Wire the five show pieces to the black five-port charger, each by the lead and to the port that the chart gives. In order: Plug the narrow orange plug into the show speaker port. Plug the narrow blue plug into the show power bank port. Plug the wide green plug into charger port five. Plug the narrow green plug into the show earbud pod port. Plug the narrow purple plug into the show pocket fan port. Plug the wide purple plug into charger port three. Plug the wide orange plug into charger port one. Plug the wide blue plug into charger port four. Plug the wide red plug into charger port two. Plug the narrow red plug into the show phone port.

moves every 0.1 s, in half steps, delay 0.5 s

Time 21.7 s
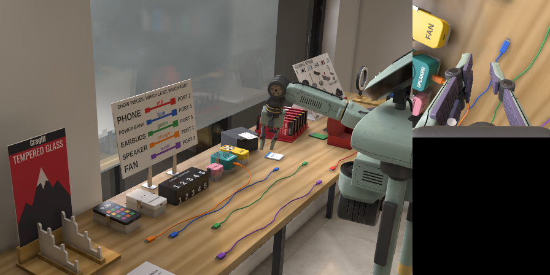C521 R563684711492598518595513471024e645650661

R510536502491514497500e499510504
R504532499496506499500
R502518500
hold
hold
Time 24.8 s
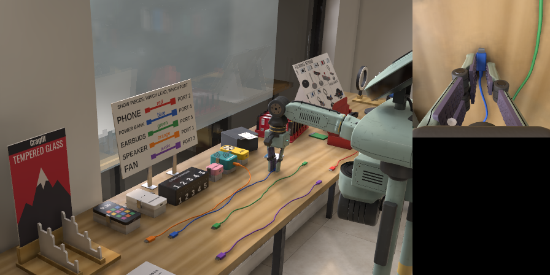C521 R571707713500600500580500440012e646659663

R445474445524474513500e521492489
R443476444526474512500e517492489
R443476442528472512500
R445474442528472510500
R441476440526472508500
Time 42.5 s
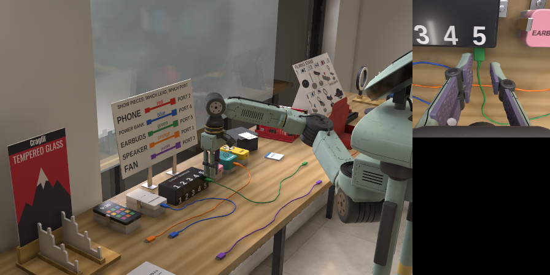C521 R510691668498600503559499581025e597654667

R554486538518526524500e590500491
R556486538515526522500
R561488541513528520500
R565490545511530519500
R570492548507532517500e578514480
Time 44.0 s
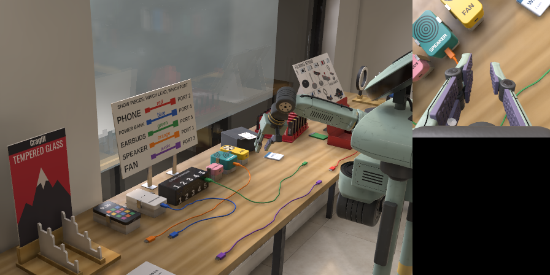C521 R560681702479586546598517512025e657656657

R562516537474528502500
R558518536471528498500
R554520534471526498500
R553518532471526496500e481494511
R553520530471526496500e479484509
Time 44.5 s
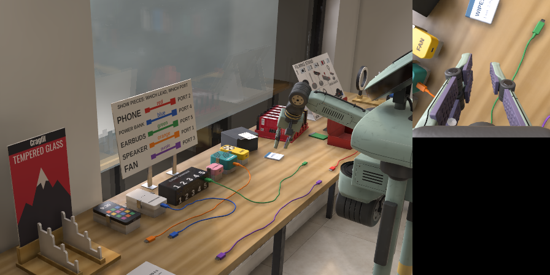C521 R579683714487591539596522480025e664659653

R551518531473524494500e477470506
R545524528475522494500e475480508
R538528523481518495500e477494511
R524534515489512496500
R511530506496504499500
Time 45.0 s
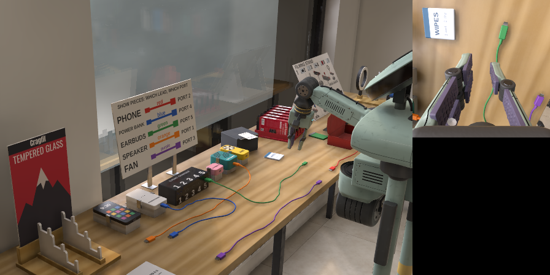C521 R594688723495599515588511453025e660658656

R502518502
hold
hold
hold
R500512500
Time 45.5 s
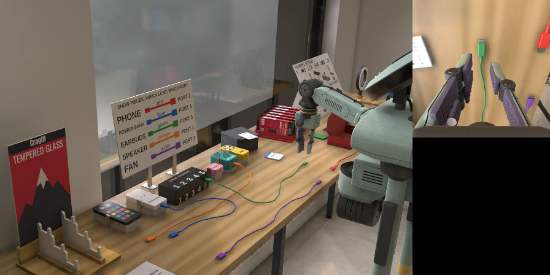C521 R602695728500600500581500441025e655657658

R500528500
R500542500
R500546498
R500540498
R500530500
R500516500
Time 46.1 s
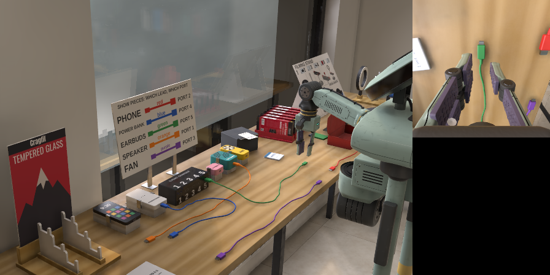C521 R602698728500600500581501441025e656659658

hold
hold
R500498500500500500475
hold
hold
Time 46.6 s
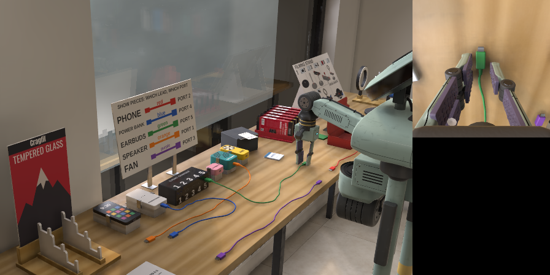C521 R602708728500600500581501441025e658665658

hold
hold
hold
hold
hold
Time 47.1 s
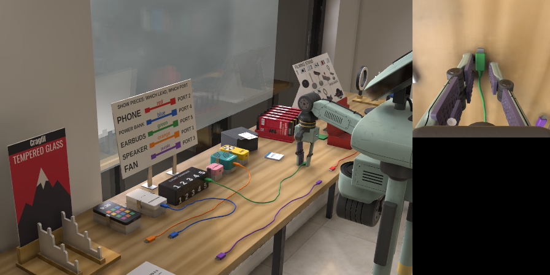C521 R602708728500600500581501441015e658664658

R500484500e498484498
R498464500
R491444495506496501500
R482436490512490502500
R471446484519482503500
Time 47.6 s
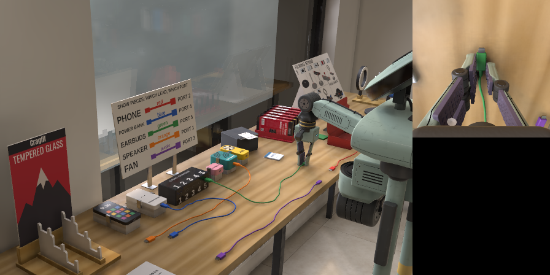C521 R602708728500600500581501441012e658664658

R463464479525478502500e527484478
R458474476529474504500e531488477
R458474474529474504500
R456474474531474502500
R456476476530474500500
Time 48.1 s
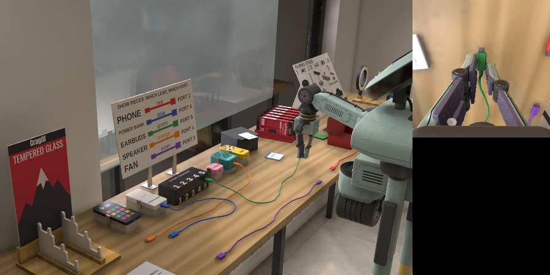C521 R600696726498600507584505445012e659658656

R454478475528474498500
R451480471526472496500e509492491
R445482468521468495500e499488496
R442484464517466493500e494490501
R440490462513466492500e485492508
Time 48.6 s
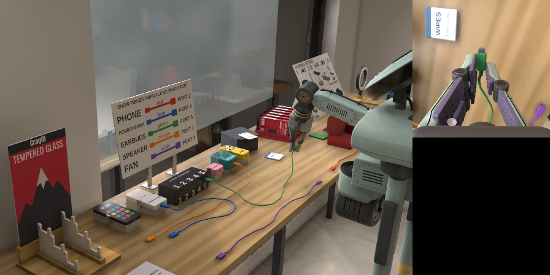C521 R589688720493594532593518469012e665656651

R438494461511464490500e478492513
R438498461506466489500e472492516
R438500461504466489500e468494519
R438502461502464488500e464492519
R438502461500464486500e459488520
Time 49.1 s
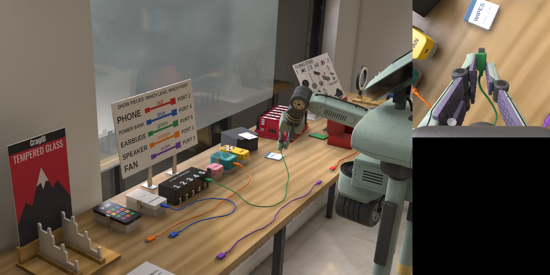C521 R575684712485587548599517500012e665654651

R440504462496466484500e455486521
R440504462491466483500
R446506464489468481500
R450508465485470480500
R453510469481472481500
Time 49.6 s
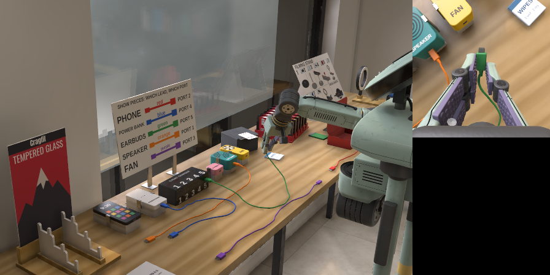C521 R558683701479586546595505532012e656651656

R455512470479474479500
R457512472479474479500e428494517
R459510472479474481500e429492513
R459510470477474483500
R460514474478476485500
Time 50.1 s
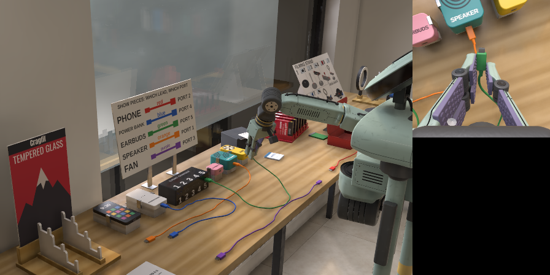C521 R544685692483593532581495558012e640649662

R461532484482480487500
R465550493487486492500
R474550502493494497500
R485538506
R495518505500500500500
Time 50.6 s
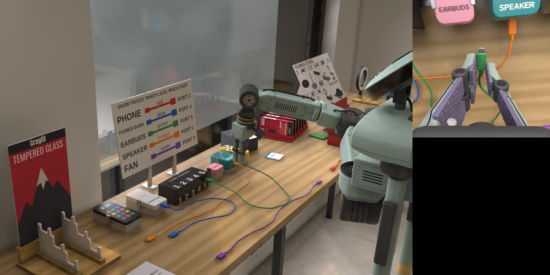C521 R532688684495599509564496577012e621649666

hold
R500500500
hold
R498500500
R495500505
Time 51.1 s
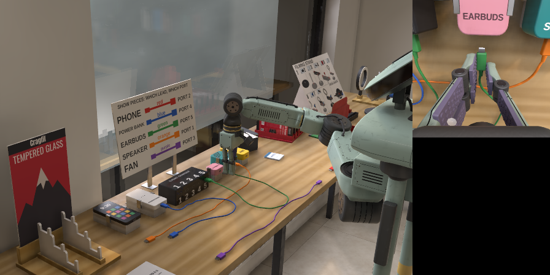C521 R526698683500600501557500582012e613655668

R489500510
R485500510500498500500e486494498
R485500510
R487500510
R489500510
R487500510
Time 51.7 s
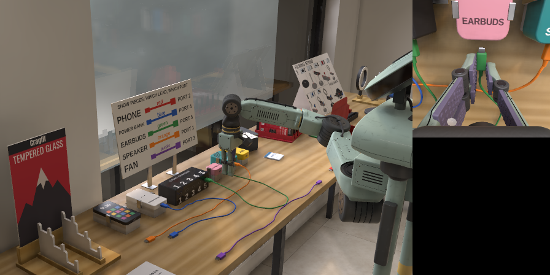C521 R524698684500600500557500582012e612655669

R485500510
R485500510
hold
hold
R495500505
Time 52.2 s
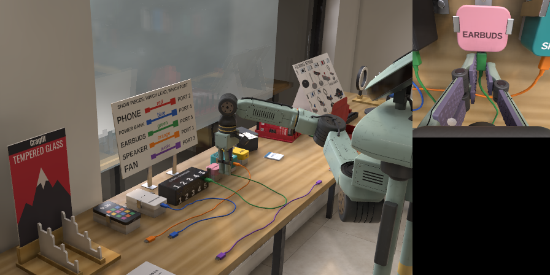C521 R522698686501600499556500583012e609655668

R496500503
R498500500
R500500498
R502500498
hold
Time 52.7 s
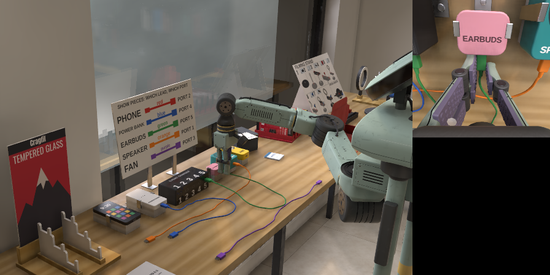C521 R521698686502600499556500583012e607655668

hold
R500500498500500500512
hold
hold
hold
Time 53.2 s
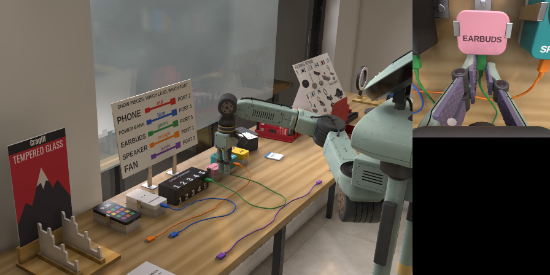C521 R521698686500600501556500583012e609655668

hold
hold
R502482500
R504464499
R512448498504504501500e513468490
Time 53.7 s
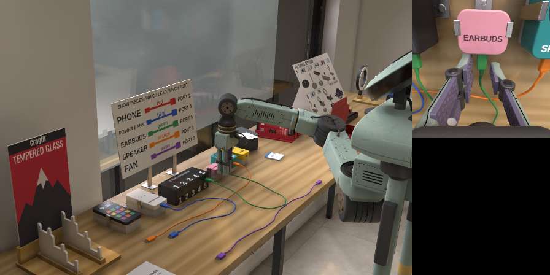C521 R522698686500600501557500582024e609655668

R522446497509510507500
R534456497516518512500
R542474500518524515500
R547486501521526517500
R547488503521526519500
R547486501519524519500
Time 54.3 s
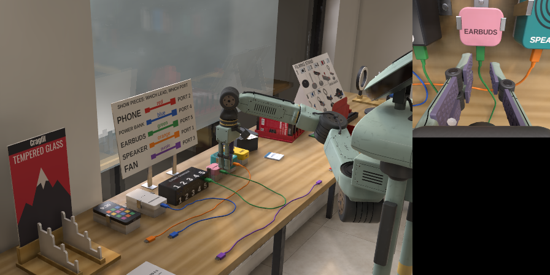C521 R524689686498600504559498581024e612650667

R547486501517526520500e580492478
R551488501515526522500e579494474
R555488500515528522500
R559492501511530519500
R563494501507532517500
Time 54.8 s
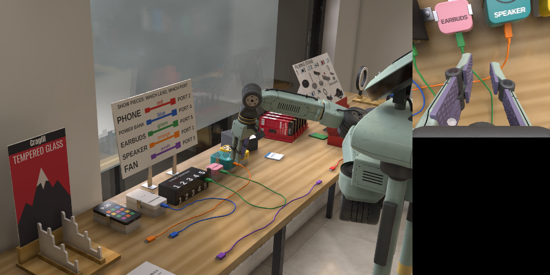C521 R535684686486596523575495566024e629647664

R567494500502534516500
R569496500498534514500e559504465
R568498498496534511500
R568500498493534509500
R569502500493536509500
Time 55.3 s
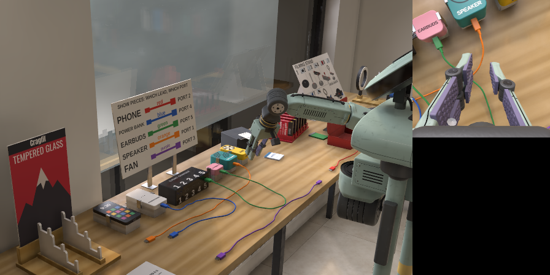C521 R549681686477589540589503545024e649647658

R569504500491536507500
R566504498489534506500e539502466
R566506498485534506500e537502466
R566512498481534505500e532506471
R562514497478532503500e527508476
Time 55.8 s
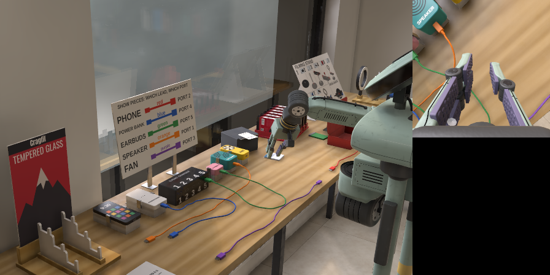C521 R569681686480587545598516511024e668650647

R556516498476528502500e519506481
R554518498472528500500
R550520497471526498500
R548520497471528498500
R548520497471528496500
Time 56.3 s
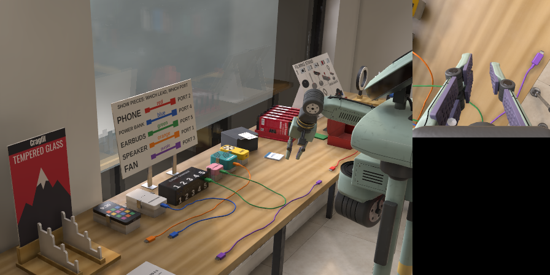C521 R586683685488592537596521479024e677652639

R548520497473526496500
R544524497477522495500
R536530499481518495500e505502495
R522534499487512496500
R510530501495506497500
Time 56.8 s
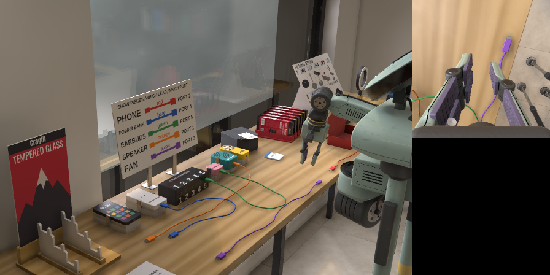C521 R599688684495599514587511451024e680653637

R502518500
hold
R498500500500500500500
R500500500
R500502500
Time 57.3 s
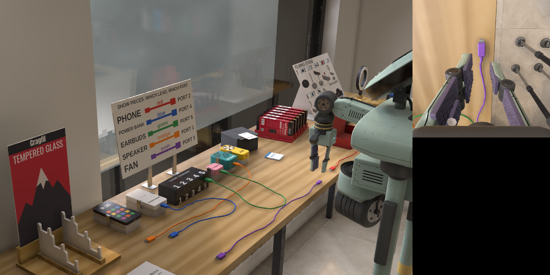C521 R607696684500600500579500439024e681655636

R500512500
R498526500
R498540500
R500546500
R500538500
R500528500e504508497
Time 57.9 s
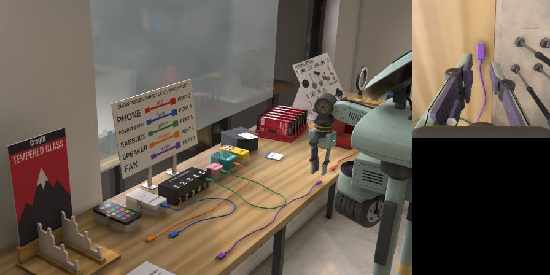C521 R607697684500600501579500439024e681656636

R500514500
hold
hold
R500500500500500500475
hold
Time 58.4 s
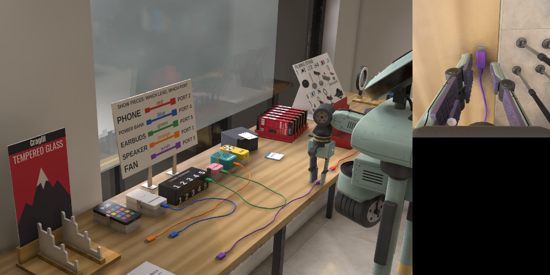C521 R607706684500600500579500439024e682661636

hold
hold
hold
hold
hold
hold
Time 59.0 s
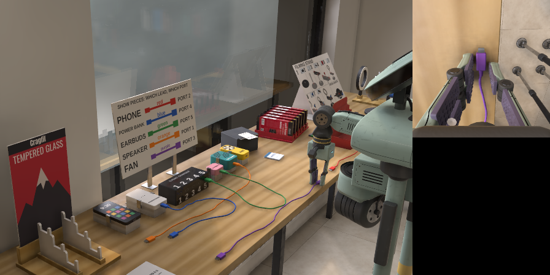C521 R607708684500600500579500439015e683661636

hold
hold
R500484500
R500464502500498500500
R495444505504494501500
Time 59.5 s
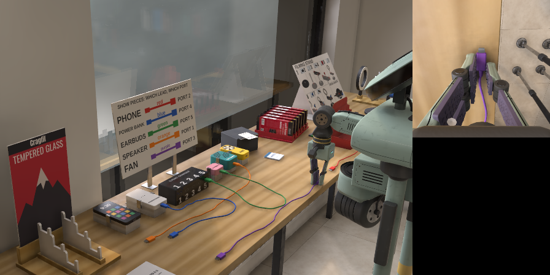C521 R607708684500600500579500439012e683661636

R489436508508490501500
R480446513516484502500
R473464520523476503500e494484501
R469472523527472502500
R469472523526472500500
R469474523526472500500
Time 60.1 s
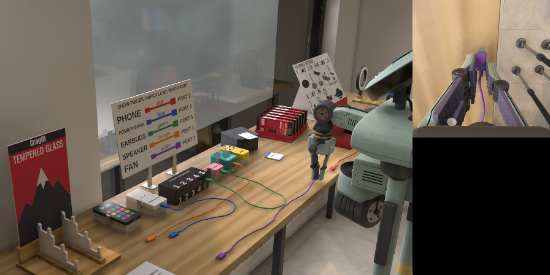C521 R607701685500600502580501440012e682658636

R467476525528472498500
R465478523526472496500
R463480524523470494500
R462482528519468493500e482490515
R460486528517466491500
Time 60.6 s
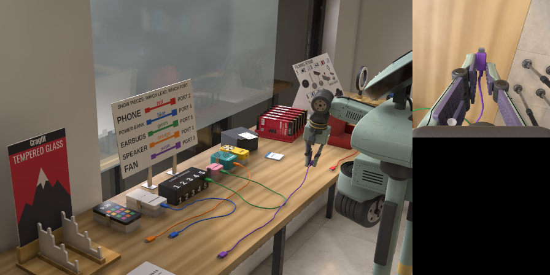C521 R599689690496597523592513462012e680654638

R460490528513466490500
R458496529510466488500
R458498529508466487500
R458498529506466487500
R458500529504464487500e469496525
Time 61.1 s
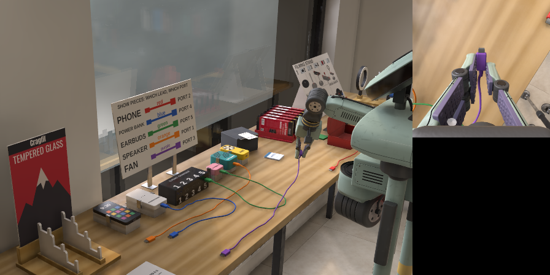C521 R590684697492591540599513491012e675653641

R459502526500466488500
R459502526498466486500
R459506526494466485500
R463508524489468483500
R465508521485470484500
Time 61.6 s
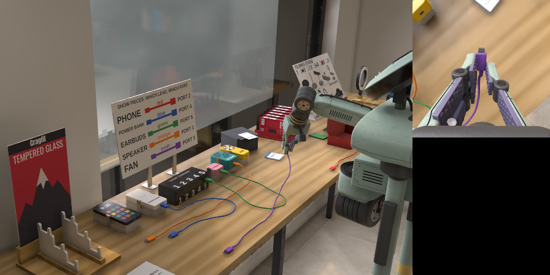C521 R578683704488589544597501523012e667652649

R467508521482472485500
R469510521480474485500e435492528
R470512519480474485500
R470510517478474487500
R470512519478474487500
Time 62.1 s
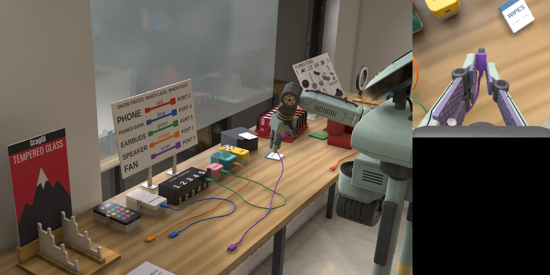C521 R569684710488593536586492550012e657652656

R470516519478474489500
R470532519483480492500
R474548518489488496500
R480548515495494497500
R487536510e488512504
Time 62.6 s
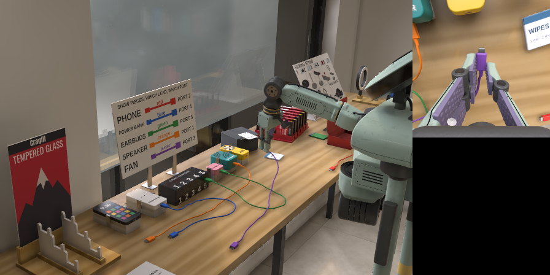C521 R561687716495599515570493571012e639652663

R494518503
hold
hold
R500500500
hold
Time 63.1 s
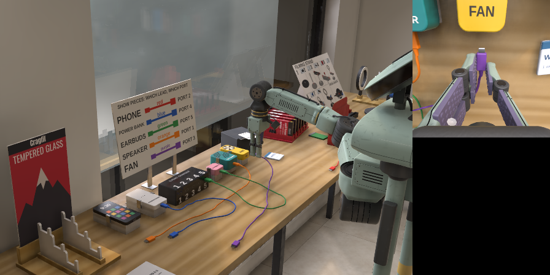C521 R553697720500600500558500582012e624657668

R495502505500498500500
R487502510
R485502510500498500500
R485500508
R489500510
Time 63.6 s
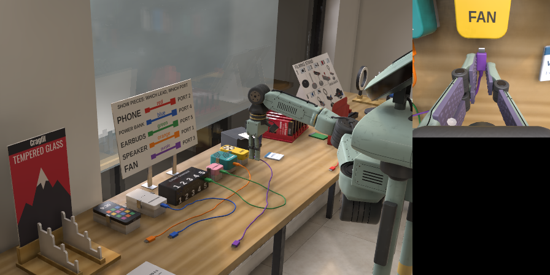C521 R553698721500600501558499582012e624657668

R487500510
R485500510
R483500511
R485500510
hold
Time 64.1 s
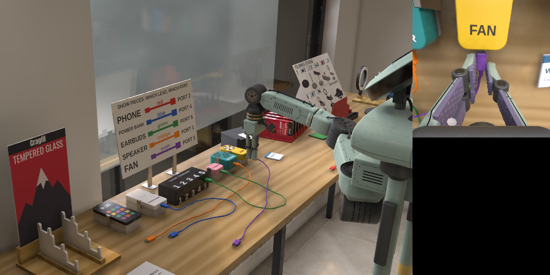C521 R550699723501600500557500582012e619658669

hold
R493500505
R496500503
R498500500
R502500500
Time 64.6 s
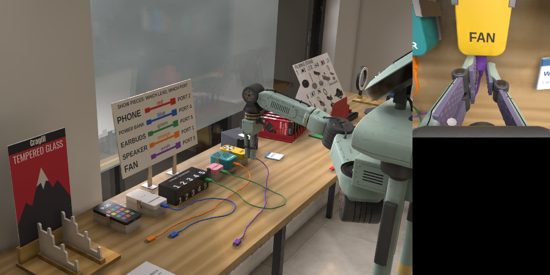C521 R549699724502600499557500582012e616658669

hold
hold
hold
hold
hold
R502498500
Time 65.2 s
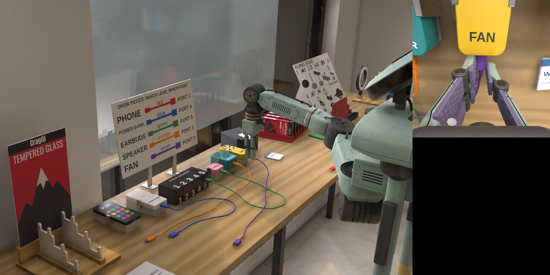C521 R549699724500600500557500582012e618658669

hold
hold
R504498499500500500512
hold
hold
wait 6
